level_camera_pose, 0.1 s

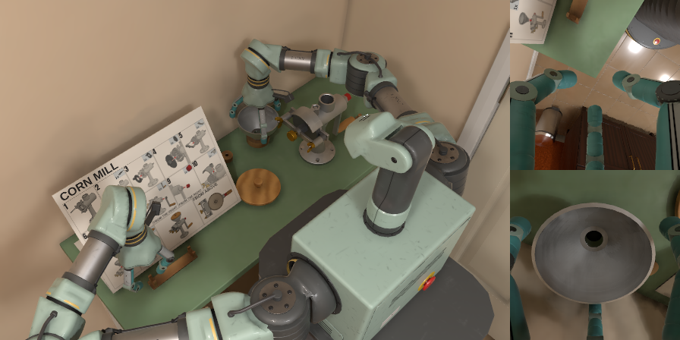R 11 1140 1079, 0 100 0, -74 0 -67, 141, tips 0 -79 147, 68 39 146, -68 39 147. L -231 1018 524, 1 100 -1, 98 -1 18, 45, tips 0 30 146, 26 -15 147, -26 -15 147. Base. Camera 1227, 0 79 62, 100 0 0
R503785520500600500426500433141t500500500i500500500m500500500 L442754381501600499598499518045t500500500i500500500m500500500 B500500500

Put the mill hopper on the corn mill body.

R503785520500600500426500433130t500505500i495497500m505497500 Lm501500500
